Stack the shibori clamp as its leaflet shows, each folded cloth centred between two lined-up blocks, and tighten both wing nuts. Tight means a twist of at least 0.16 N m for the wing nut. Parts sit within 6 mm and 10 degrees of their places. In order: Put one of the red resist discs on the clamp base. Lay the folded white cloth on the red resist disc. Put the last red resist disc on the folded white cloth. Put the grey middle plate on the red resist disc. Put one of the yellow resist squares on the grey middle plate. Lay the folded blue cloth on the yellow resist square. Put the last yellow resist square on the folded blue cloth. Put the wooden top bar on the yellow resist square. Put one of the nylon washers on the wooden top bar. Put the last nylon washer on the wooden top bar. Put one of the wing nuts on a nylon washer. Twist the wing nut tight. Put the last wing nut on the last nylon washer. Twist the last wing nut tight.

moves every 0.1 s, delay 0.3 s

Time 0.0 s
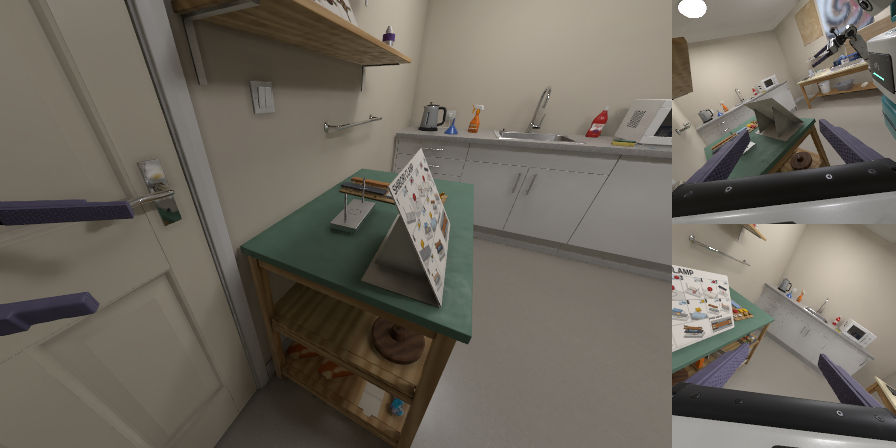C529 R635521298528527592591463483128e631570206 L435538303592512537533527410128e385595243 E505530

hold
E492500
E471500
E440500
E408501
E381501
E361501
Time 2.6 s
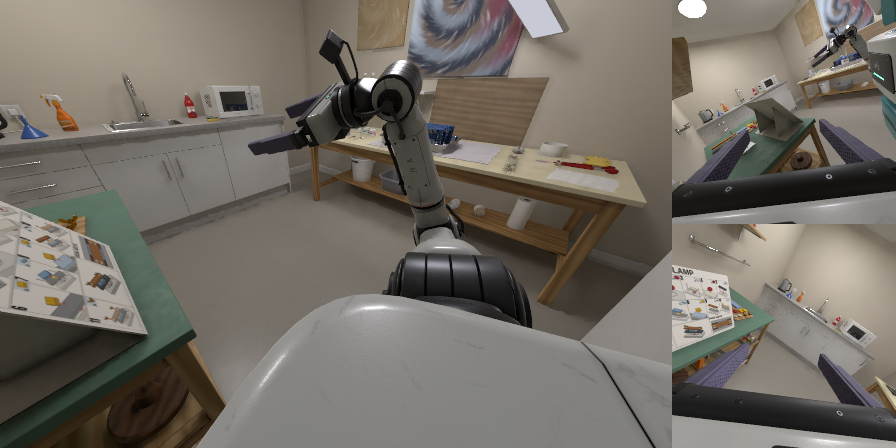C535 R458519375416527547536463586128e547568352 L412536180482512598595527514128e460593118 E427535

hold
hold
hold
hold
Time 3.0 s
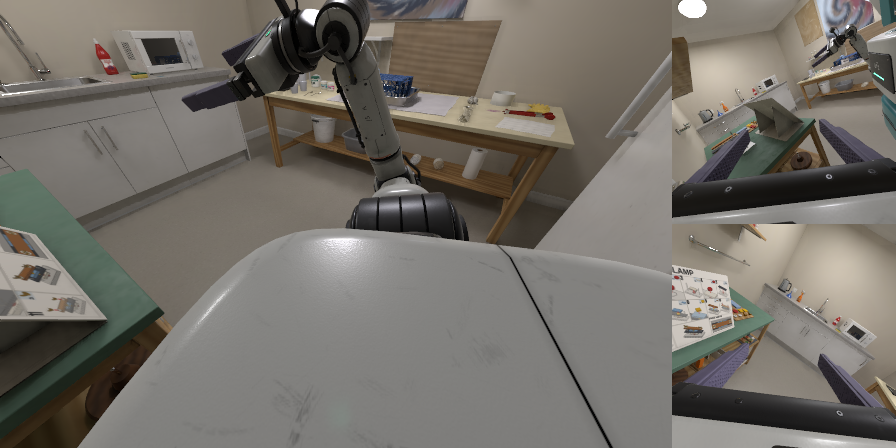C541 R441516370411527537525463589128e532566357 L418533171471512595593527525128e473591115 E420541

R498513497499500499500 L493501506499497498500
R497528493497499497500 L486503512498493496500
R495542490496498496500 L479504516498490494500
R494550488496498496500 L476505517498488493500
R495553487495498495500 L475506517497487493500
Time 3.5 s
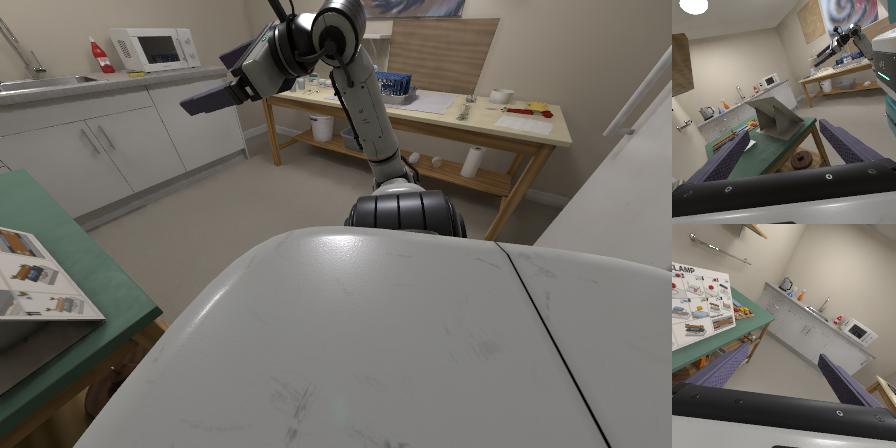C541 R440522368411529536524464590128e533569356 L415534174467514593593524529128e473590115 E420541

R495552486495498495500e514527477 L475507516497486492500
R495552486495498495500e516524475 L476508514497486492500
R496552486495498495500e516523474 L477508512497487492500
R496552486495498495500 L478508511498487492500
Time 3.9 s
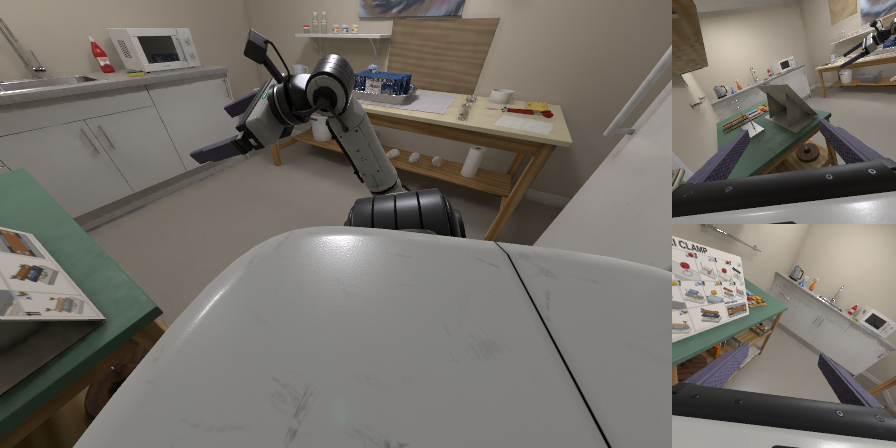C541 R437545363412537531519469593128e538582346 L404537182452523585588516545128e473585110 E420541

R496552486495498495500 L479508510498486493500
R496552485495498495500 L481508508497486493500
R497551485495498495500 L482508507497487493500
R497551485495497495500 L483509506497487492500
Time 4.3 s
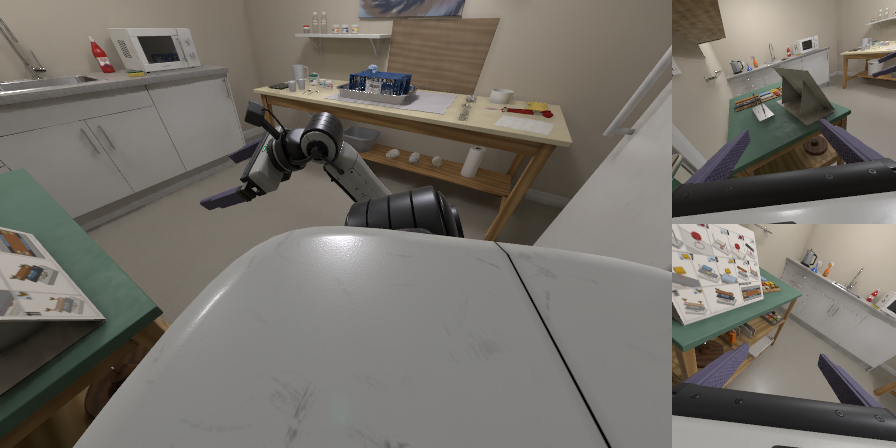C541 R436568356415546525515474596128e544592334 L394540187440533573578508562128e471575104 E420541

R498551485494497495500 L484509504497487492500e488460490
R498551485494498495500 L486509502497487493500e480476501
R498550484495498495500 L487509501497487493500
R498550484495498495500 L489509501498487492500
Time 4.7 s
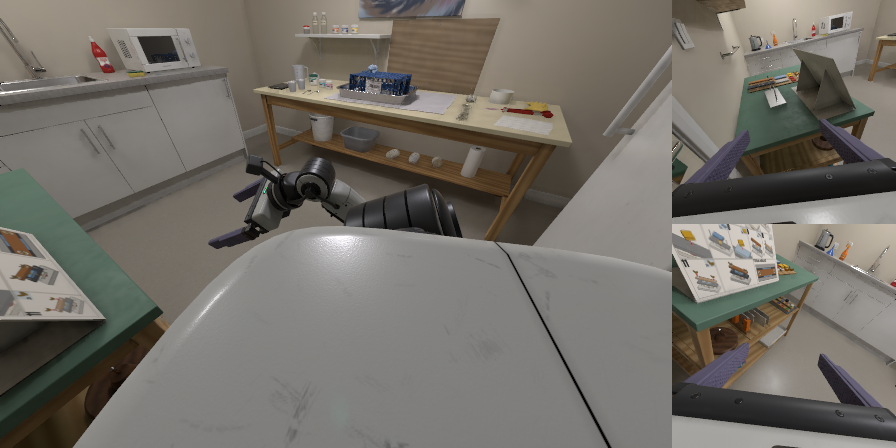C541 R434591350417553518509481598128e550597322 L387544189431544558566503575128e467557098 E420541

R499549484495498495500 L490508500497487492500
R499549484495498495500 L492509500497487492500
R499549484495498495500 L493508499497487492500
R499549484495498495500 L495508498497487492500
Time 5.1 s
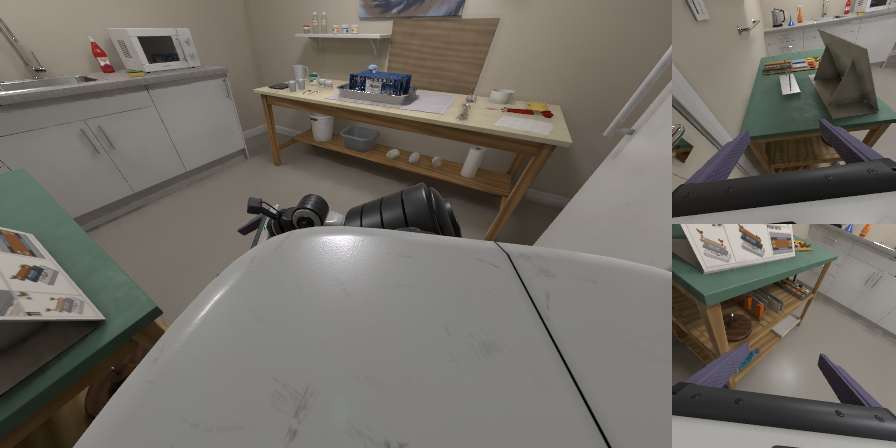C541 R433613343421560512506488599128e553600313 L382548190427554542549499587128e453556105 E420541

R500547484495498495500 L497508498497487493500
R500543485495498496500 L499507499497488493500
R500538486496498496500 L500505499497489494500e482489516
R500530489497499497500 L500504498498492495500e489486510
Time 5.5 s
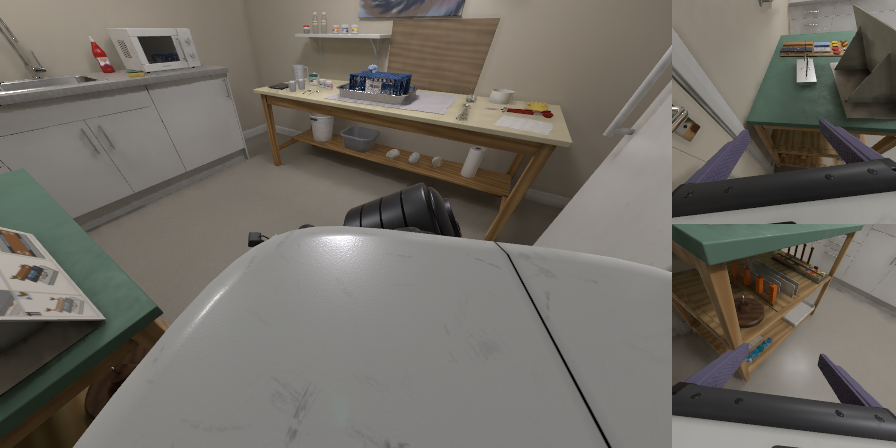C541 R433635336426567505502495600128e553602308 L380552189427564525531498595128e440556115 E420541

R500521492498500498500 L500503498498495496500e493490505
R500511496499500498500e499501502 L500502499499497498500
Re500498505
hold
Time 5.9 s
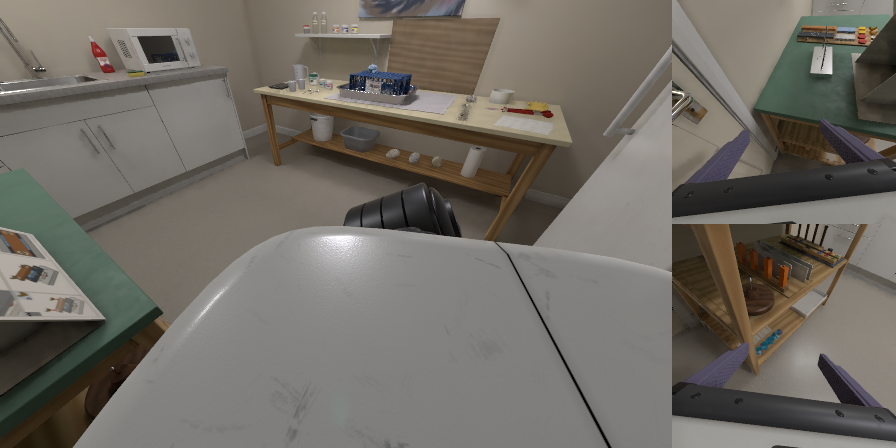C541 R433648331429570500500500600128e552604305 L380554189430570513518500598128e434551120 E420541

hold
L500499500
R500497500 L500497500
R500492500e500492499 L500492500e500492499
R500486500e500485499 L500487500e501486499
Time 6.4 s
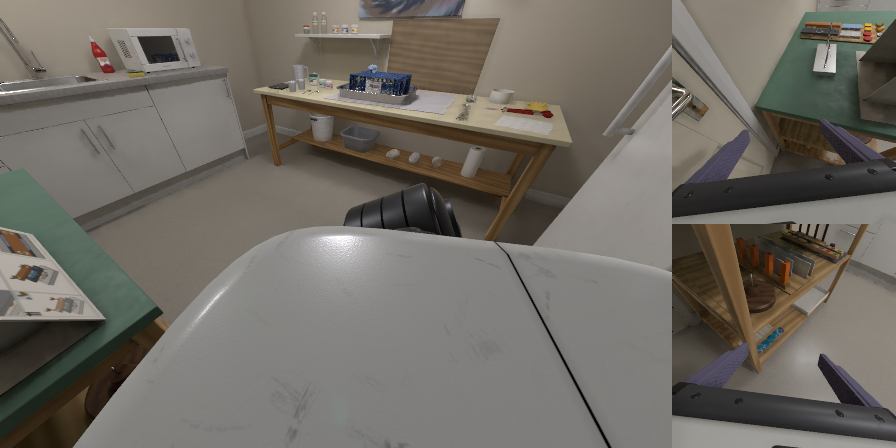C541 R433649330429571500500500600128e551603306 L380554189430571512517500599128e434551120 E420541

R500482500e500480500 L500482500e501481499
R500478500e501479500 L500478500e500479500
R500474500e501478501 L500473500e498476501
R500475500e500479501 L500475500e498477501
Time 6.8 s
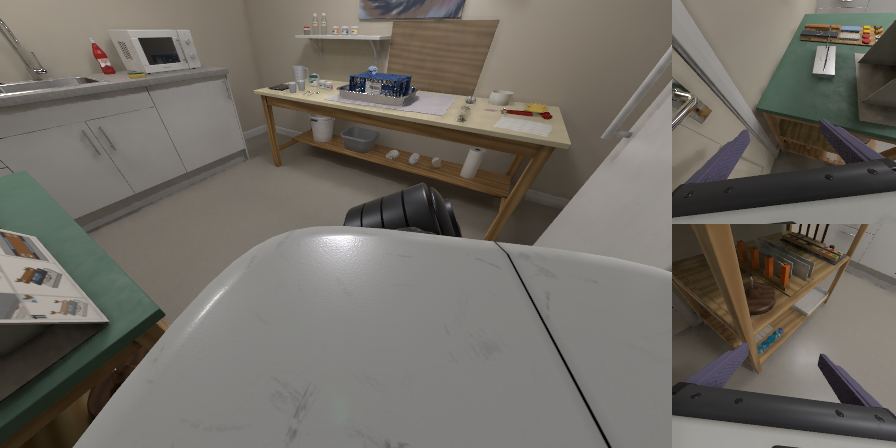C541 R433649330429571500500500600128e551602306 L380554188430571512517500599128e434549120 E420541

R500478500e500480500 L500478500e500479500
R500480500e500480500 L500480500e500480500
R500480500e500480500 L500480500e500480500
R500479500e500480500 L500479500e500480500
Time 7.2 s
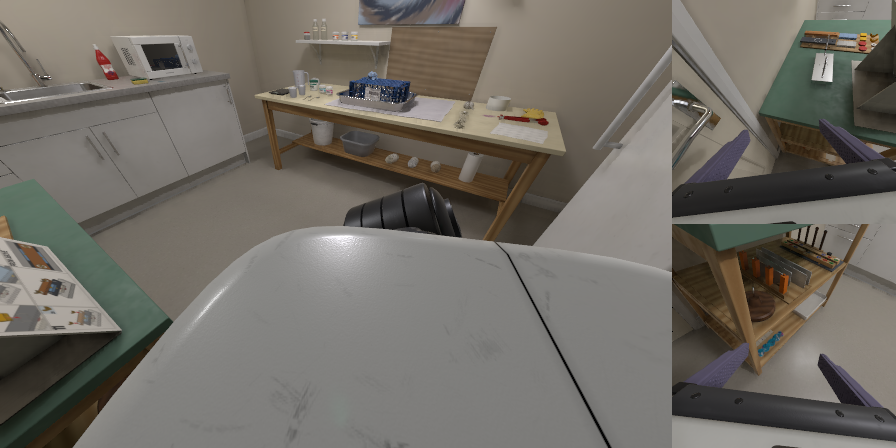C541 R433647330429571500500500600128e551602307 L380552188430571512517500598128e434548121 E420541

R500480500e500480500 L500480500e500480500
R500480500e501480500 L500480500e500480500
R500481500e501480500 L500481500e501481499
R500481500e500480500 L500481500e501481499
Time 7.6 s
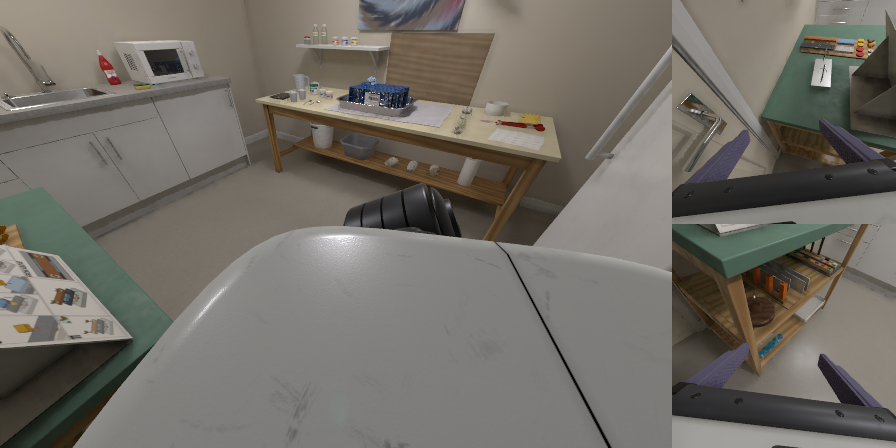C541 R433647330429571500500500600128e551602307 L380552188430571512517500598128e433548121 E420541

R500481500e500480499 L500481500e501481500
R500479500e500479500 L500479500e500480500
R500479500e501479500 L500478500e500479500
R500480500e501479500 L500479500e500479499
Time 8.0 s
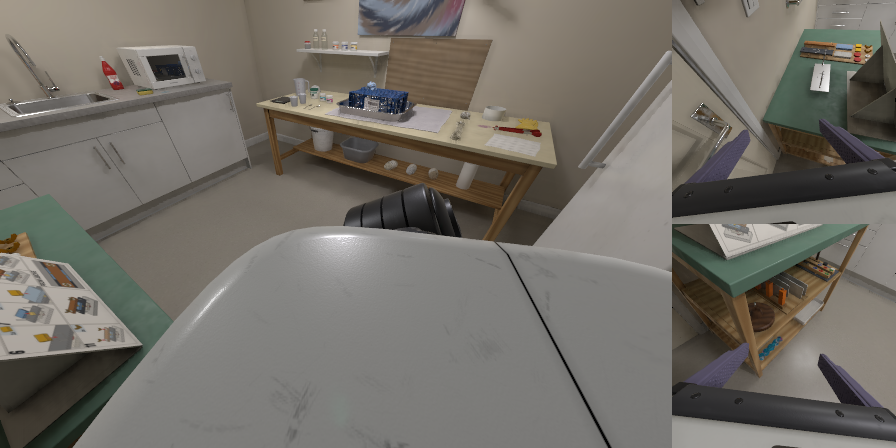C541 R433647330429571500500500600128e551602307 L380552189430571512517500599128e434549121 E420541

R500480500e500479499 L500481500e501480499
R500480500e500479499 L500480500e501480499
R500482500e500479499 L500482500e501481499
R500486500e500480499 L500486500e502483498
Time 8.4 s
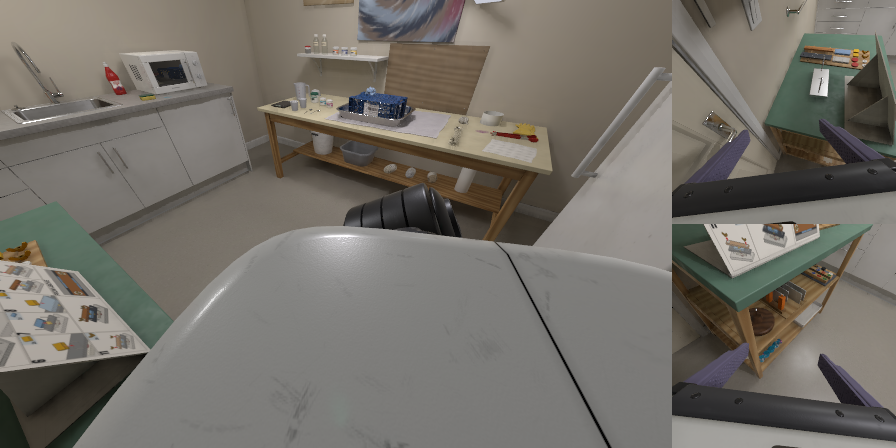C541 R433647330429571500500500600128e551602307 L380552189430571512517500599128e434549121 E420541

R500491500e500487499 L500491500e502489498
Re500496500
hold
hold
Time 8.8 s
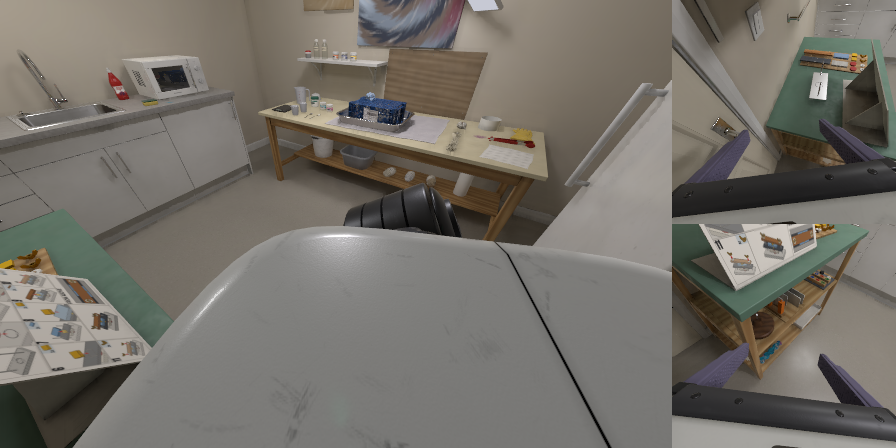C541 R433649330429571500500500600128e551603306 L380554188430571512517500599128e434550120 E420541

hold
hold
hold
B500500496
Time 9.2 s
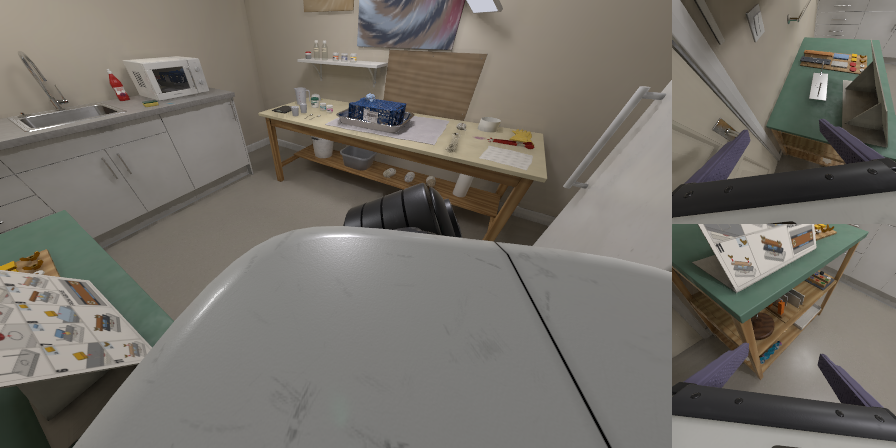C541 R433649330429571500500500600128e551603306 L380554188430571512517500599128e434551120 E420541

B501500490
B502500482
B503500475
L500500501 B503500469
R501500500 L500500501 B504500463
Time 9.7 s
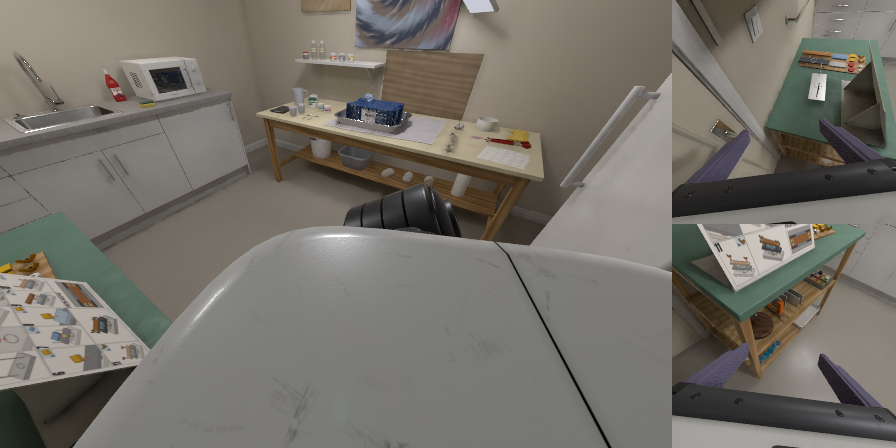C541 R433649330429571500500500600128e552603306 L380554189430571512517500599128e433551121 E420541

R501500501 B504500457
B505500451
L500500501 B506499445
B506499440
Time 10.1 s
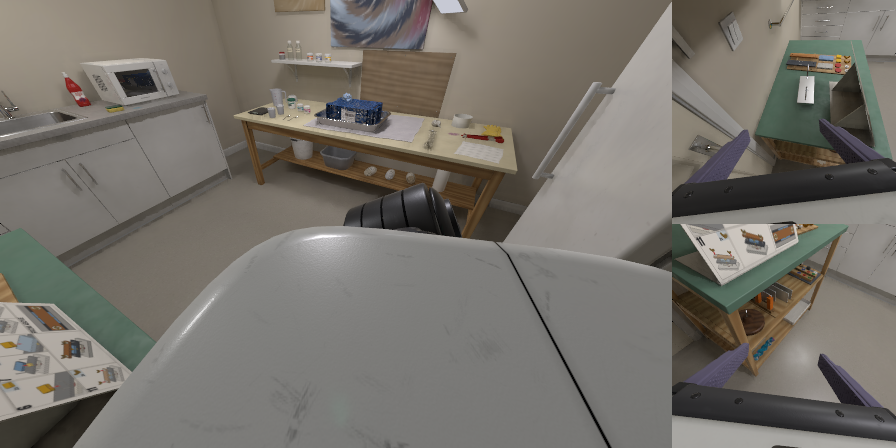C541 R433649330429571500500500600128e553603306 L380554189430571512517500599128e432551122 E420541

B506500436
R501500500 B507500431
B508500427
L499500501500501500500 B508499425
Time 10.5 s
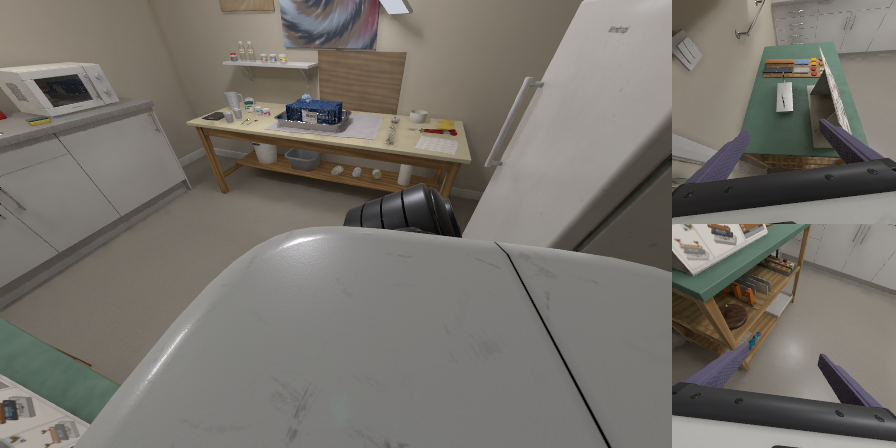C541 R433649331429571500500500600128e554603305 L380554189430571512517500599128e431551123 E420541

B508499422
B508499420
B508500418
B508500417
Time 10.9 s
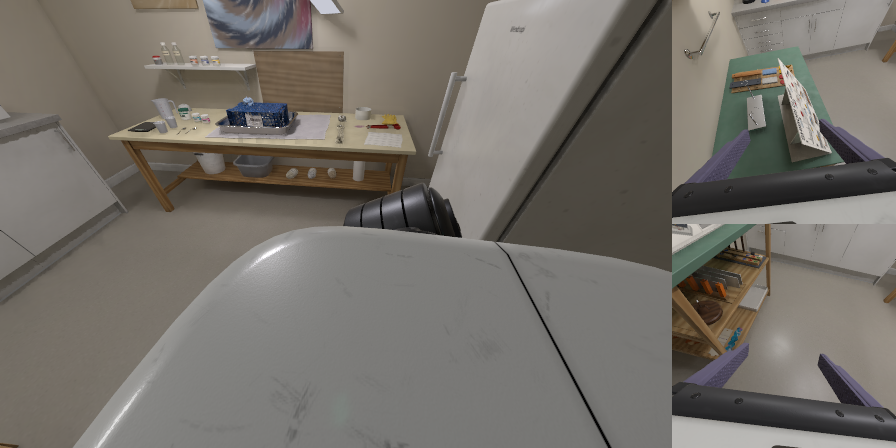C541 R433649331429571500500500600128e554603305 L379554189431571513518500598128e430551123 E420541

B508499417
B508499417
R500500501 B508499418
B508499419
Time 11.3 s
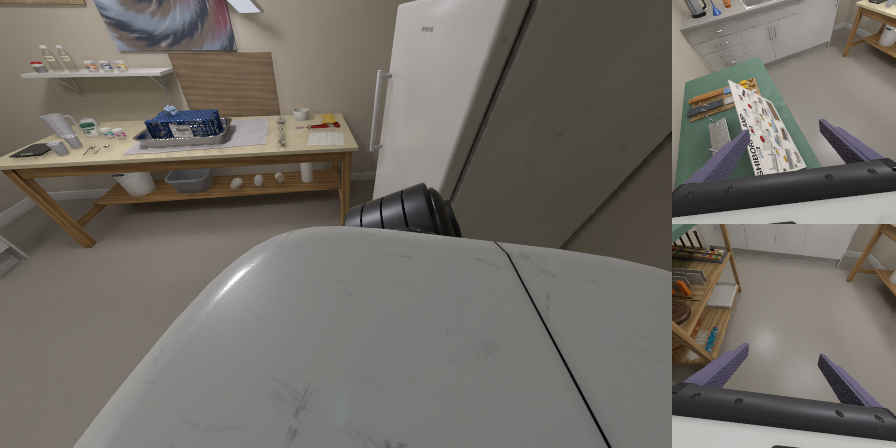C541 R433649331429571500500500600128e554603306 L379554189431571513518500598128e430551124 E420541

B508500421
B508500424
B508500427
B507499430
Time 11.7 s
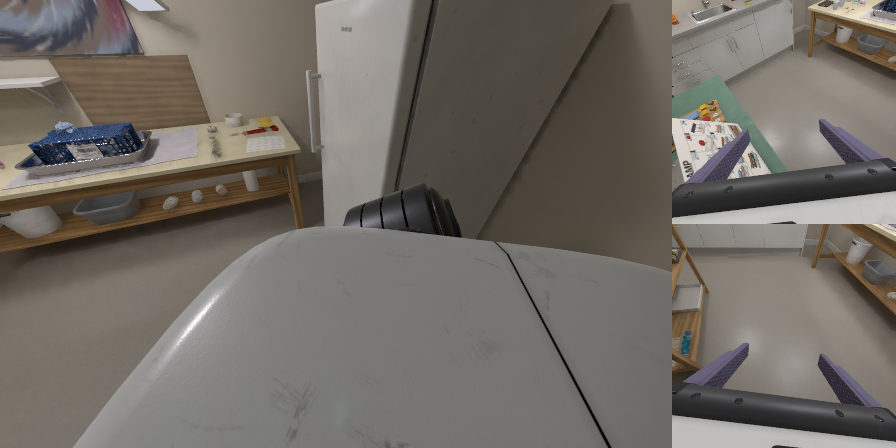C541 R433649331429571500500500600128e554603306 L379554189431571513518500598128e430551123 E420541

B507499434
B506500439
B506500444
B505500450
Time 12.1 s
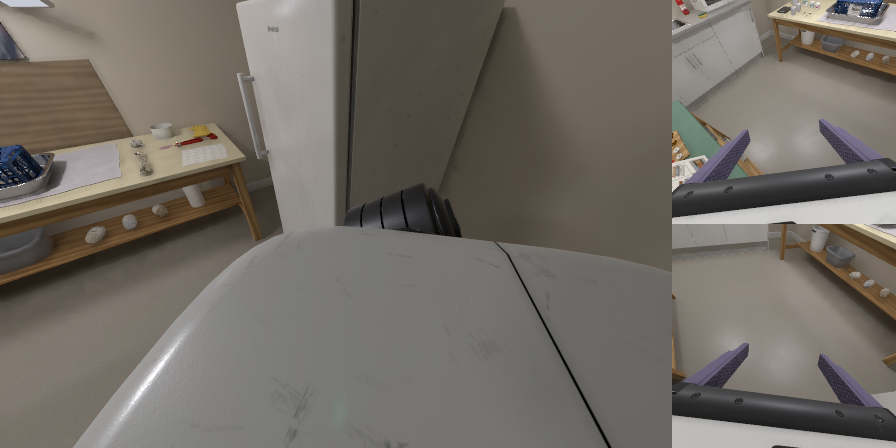C541 R433649331429571500500500600128e554603306 L379554189431571513518500598128e431551123 E420541

R499500499 B504500455
L501500499 B504500461
B504500467
B503500474
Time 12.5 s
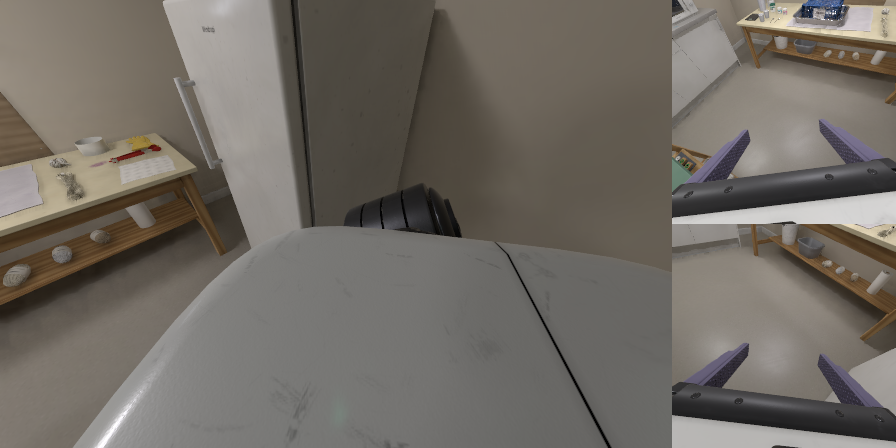C541 R433649331429571500500500600128e553603306 L380554189431571512518500598128e432551122 E420541

B502500481
B501500488
R500500499 L500499499500499500500 B500500494
hold
